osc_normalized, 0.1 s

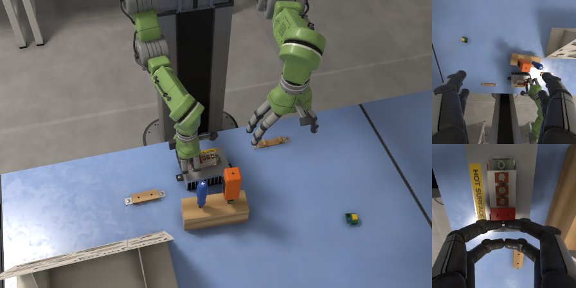R 443 -156 71, 0 0 -100, 100 0 0, 3, tips 18 -10 131, 18 9 130, -18 7 130, -18 -7 130. L 625 29 419, 0 0 -100, 0 -100 0, 126, tips 18 74 147, 18 -74 147, -18 -74 147, -18 74 147. Base. Camera 1252 -358 1319, -56 20 -81, 28 96 5

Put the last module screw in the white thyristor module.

[-0.003, -0.004, -0.005, 0.000, 0.000, 0.000, 1.00, 0.000, 0.000, 0.000, 0.000, 0.000, 0.000, 0.000, 0.000, 0.000, 0.000, 0.000, 0.000, 0.000, 0.000, 0.000, 0.000, 0.000, 0.000, -1.00, 0.000, 0.000, 0.000, 0.000, 0.000, 0.000, 0.000, 0.000, 0.000, 0.000, 0.000, 0.000, 0.000, 0.000, 0.000]
